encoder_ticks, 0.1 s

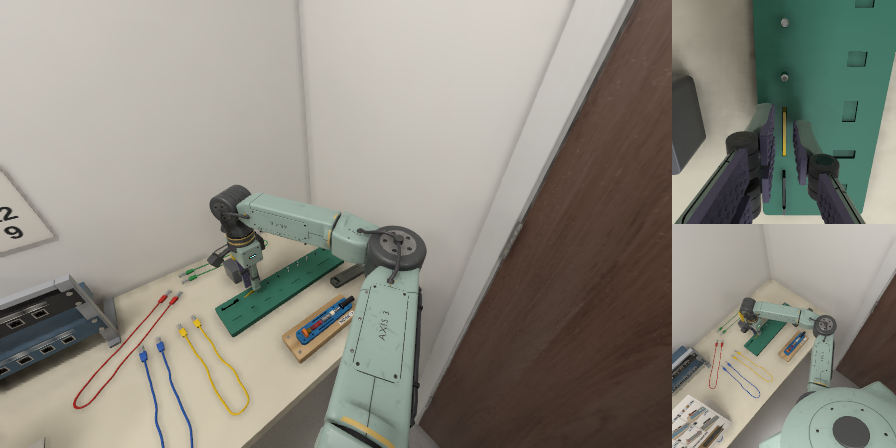R joints 43 95 -86 95 -84 93 -63, 758 49 50, 0 0 -100, -90 -44 0, 13. Torso joints 619. Base. Camera 240 -27 567, 79 -25 -57, -30 -95 0
2533,3131,1067,3130,1088,3109,1329,13,619,0,0,2048

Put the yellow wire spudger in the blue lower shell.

2533,3128,1063,3131,1085,3105,1329,13,619,0,0,2048
